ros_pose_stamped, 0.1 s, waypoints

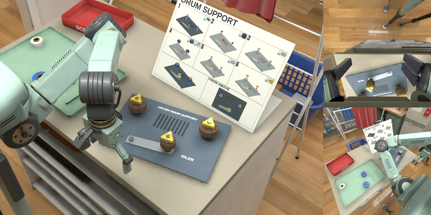R 302 -306 147, 0 0 -100, 0 100 0, 120. Base. Camera -75 -801 980, 52 44 -73, 65 -76 0
pose: {position: {x: 0.3022, y: -0.3063, z: 0.1473}, orientation: {x: 0.000, y: -1.000, z: 0.000, w: 0.000}}
gripper: {position: 0.1199}
base: {forward: 0.0000, left: 0.0000, turn_left: 0.000}

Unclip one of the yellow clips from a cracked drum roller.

pose: {position: {x: 0.3104, y: -0.3020, z: 0.1463}, orientation: {x: 0.030, y: -1.000, z: 0.000, w: 0.000}}
gripper: {position: 0.0869}
base: {forward: 0.0010, left: 0.0005, turn_left: -0.001}
